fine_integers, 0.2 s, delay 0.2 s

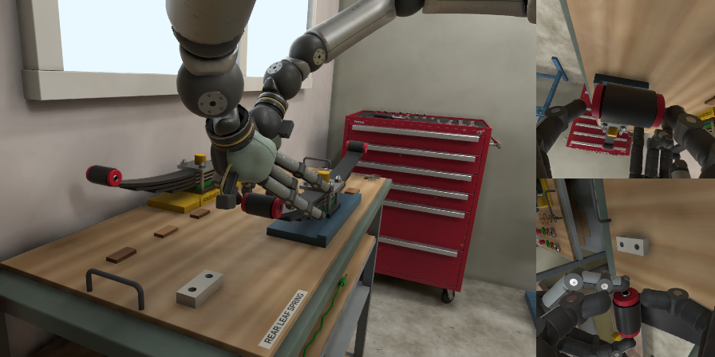R 585 46 165, 0 71 -70, -1 -70 -71, 24, tips 0 -22 129, 23 95 135, 0 20 131, -23 102 129. L 524 81 148, -1 -64 -77, 99 7 -8, 75, tips 0 47 144, 23 -98 133, 0 -45 147, -23 -102 129. Base. Camera 272 622 343, 40 -88 -26, -91 -42 5
58504,4611,16548,-23523,94,35,2364,0,-2156,12896,2303,9546,13527,0,1978,13083,-2303,10224,12911,52428,8088,14782,17449,19287,-7053,7459,0,4735,14439,2303,-9831,13295,0,-4495,14664,-2303,-10225,12930,0,0,0

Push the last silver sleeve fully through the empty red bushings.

58508,4618,16550,-23528,95,33,2375,0,-2144,12901,2303,9923,13175,0,1990,13075,-2303,10211,12914,51913,9016,15101,18369,18124,-6602,7506,0,4723,14446,2303,-10197,12934,0,-4617,14654,-2303,-10167,12945,6,-2,0
